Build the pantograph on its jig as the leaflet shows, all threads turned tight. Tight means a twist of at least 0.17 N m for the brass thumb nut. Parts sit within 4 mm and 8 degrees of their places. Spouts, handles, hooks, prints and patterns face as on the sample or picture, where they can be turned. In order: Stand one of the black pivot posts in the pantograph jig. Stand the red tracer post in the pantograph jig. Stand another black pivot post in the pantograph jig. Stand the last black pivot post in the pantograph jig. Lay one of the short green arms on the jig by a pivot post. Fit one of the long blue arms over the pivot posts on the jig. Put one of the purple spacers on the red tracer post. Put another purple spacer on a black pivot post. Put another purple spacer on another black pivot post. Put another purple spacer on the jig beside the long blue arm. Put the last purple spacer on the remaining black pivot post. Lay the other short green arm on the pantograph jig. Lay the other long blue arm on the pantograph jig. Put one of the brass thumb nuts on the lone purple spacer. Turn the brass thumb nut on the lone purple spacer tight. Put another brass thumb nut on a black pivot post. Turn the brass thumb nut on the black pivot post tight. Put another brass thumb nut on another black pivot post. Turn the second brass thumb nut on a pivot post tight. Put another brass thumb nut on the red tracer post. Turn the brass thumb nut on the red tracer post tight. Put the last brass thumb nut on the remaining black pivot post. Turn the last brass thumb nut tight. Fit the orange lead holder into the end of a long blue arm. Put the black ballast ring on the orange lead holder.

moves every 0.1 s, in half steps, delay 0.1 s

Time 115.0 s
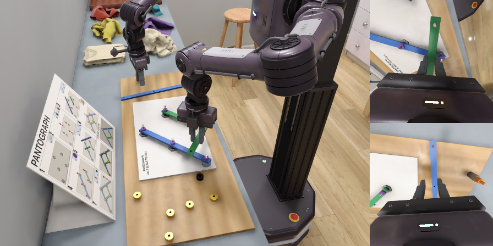C539 R447671525500600500464500593031e492570575 L504666430500600500592500462017e547570377

R504518501 L455506580500522500500
R503502500 L462514570500520500500
L477520548501512501500
R503498500 L488522522
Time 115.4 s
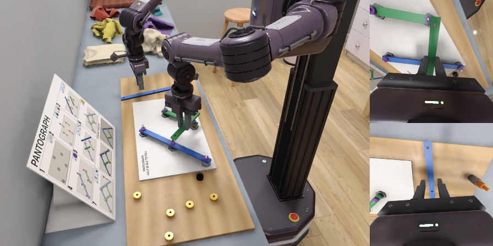C539 R446676526500600500465500594031e492573574 L494667448501600500585499447017e530571390

L497516506
hold
L503498500500502500500
L503498500
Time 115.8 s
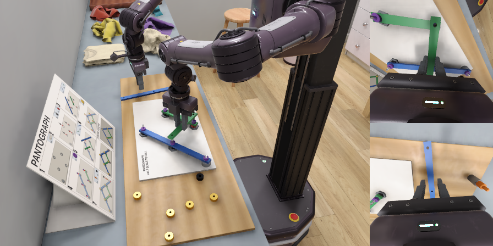C539 R446676526500600500465500594031e492573574 L492671451500600500584500446017e528573393

hold
hold
hold
R504498499 L503498497
hold
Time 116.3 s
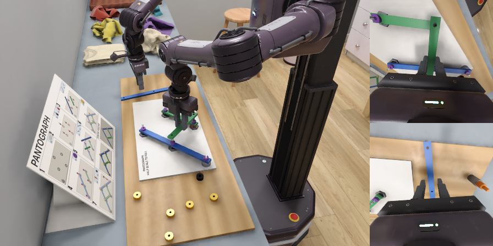C539 R446676526500600500465500594031e492573574 L492671451500600500584500445017e528573393

R504498499
L503500500
hold
hold
hold
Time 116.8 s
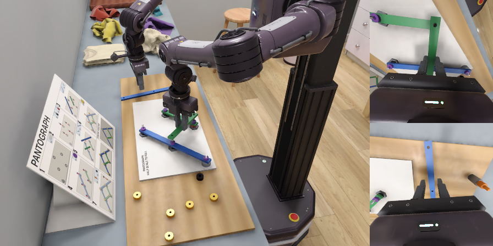C539 R447676526500600500465500594031e492573574 L492671451500600500584500445017e528573393

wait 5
L503502500
L503506500
L503508500
L503508500501498504500
L503506497507498513500e517498480
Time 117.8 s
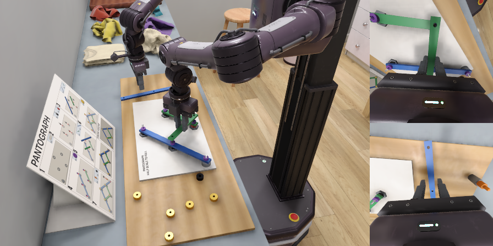C539 R447676526500600500465500594031e492573574 L493673451500600500584500445017e528575392

L503506497511500517500
L503504497508500514500
R501498499 L503506497
L504508501501500501500
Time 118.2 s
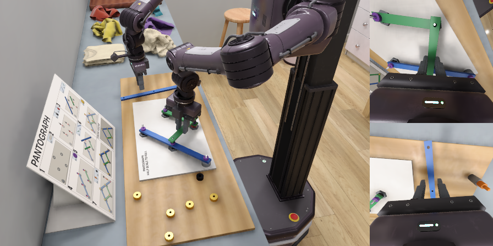C539 R447676526500600500465500594031e492573574 L493674450490599506583511446017e533574388

L504508507
L504508504494500494500
L504508501492500483500
L499506499490500482500
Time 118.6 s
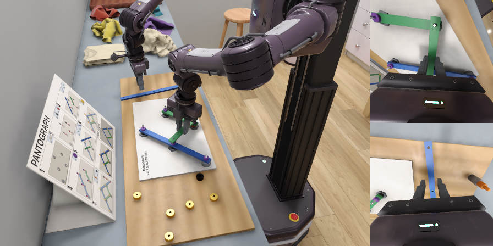C539 R447676526500600500465500594031e492573574 L493675451491599505583510446017e532575389

L499502499493500490500
L500502500497500497500
L503500500
hold
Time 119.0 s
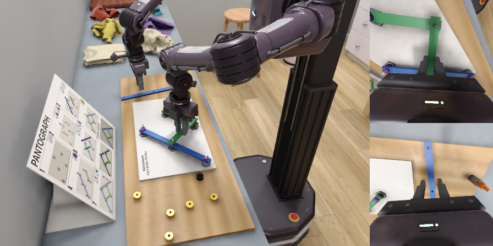C539 R446676526500600500465500594031e492573574 L492677451500600500584500446017e527575394

hold
R503510500
R504522499
R504532499
